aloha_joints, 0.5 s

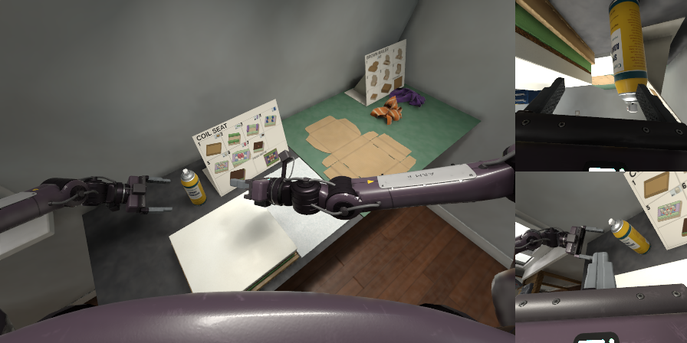R joints 85 45 -124 122 14 -15 -63, 437 63 340, 41 83 -37, 52 -55 -66, 0. L joints 56 73 -94 80 -22 43 29, 483 321 190, 28 -76 -58, 96 26 13, 100. Torso joints 935. Base. Head 0 54. Camera 128 1 816, 59 0 -81, 0 -100 0
[0.971, 1.270, -1.637, 1.402, -0.376, 0.755, 0.509, 0.91, 1.478, 0.784, -2.158, 2.125, 0.241, -0.263, -1.101, 0.00, 0.935, 0.000, 0.000, 0.000, -0.001, 0.936]

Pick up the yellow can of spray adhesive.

[0.749, 1.056, -1.491, 1.090, -0.139, 0.808, 0.799, 0.91, 1.466, 0.793, -2.161, 2.109, 0.270, -0.220, -1.122, 0.00, 0.935, 0.000, 0.000, 0.000, -0.002, 0.936]
